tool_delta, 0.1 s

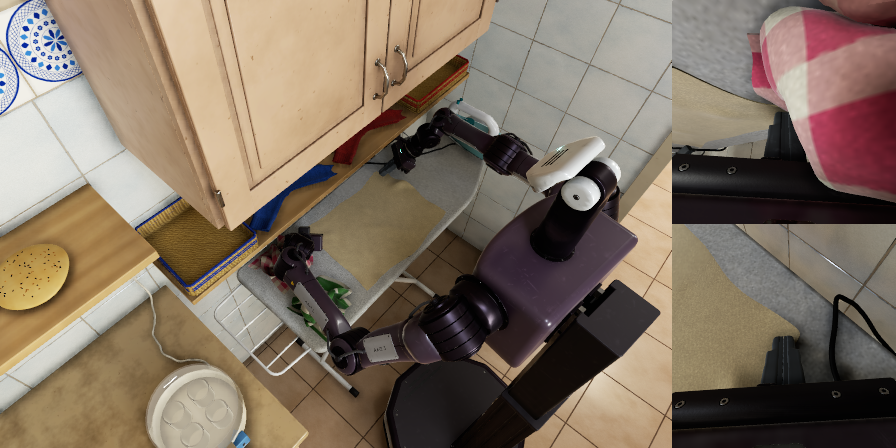R 147 1243 1117, -67 74 -9, -13 0 99, 0. L -111 1243 842, 3 74 67, -100 0 5, 0. Base. Camera 2140, -1 81 58, 100 2 0

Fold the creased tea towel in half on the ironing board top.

R504508487500499500507 L493502488500501500507 B500500500
